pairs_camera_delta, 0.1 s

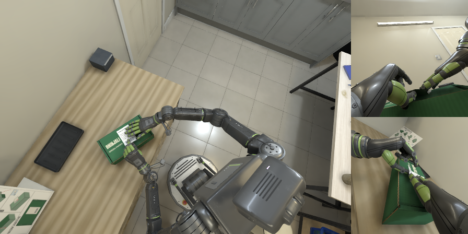R -190 93 988, -30 44 85, -91 15 -39, 30, tips 57 103 75, 27 142 98, 4 154 101, -18 145 97, -40 123 85. L -249 138 895, -50 -71 50, 28 41 87, 11, tips 15 -27 124, 15 -63 125, 6 -43 71, -10 -41 63, -22 -40 56. Base. Camera 1885, 9 -32 -94

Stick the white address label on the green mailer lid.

R: position x=+2 y=+1 z=+9 rotation rx=+0.2 ry=+2.4 rz=-0.3 grip=-15 thumb thumb_x=-7 thumb_y=+2 thumb_z=+0 index index_x=+0 index_y=-3 index_z=+3 middle middle_x=+0 middle_y=-5 middle_z=+6 ring ring_x=-1 ring_y=-4 ring_z=+4 | L: position x=+0 y=+1 z=+2 rotation rx=-0.1 ry=+0.1 rz=+0.0 grip=+4 thumb thumb_x=+0 thumb_y=+4 thumb_z=+0 index index_x=-1 index_y=+0 index_z=+0 middle middle_x=+0 middle_y=+0 middle_z=+2 ring ring_x=+0 ring_y=+0 ring_z=+1 little little_x=+0 little_y=+0 little_z=+2 | base forward=+0 left=+0 turn_left=+0.0
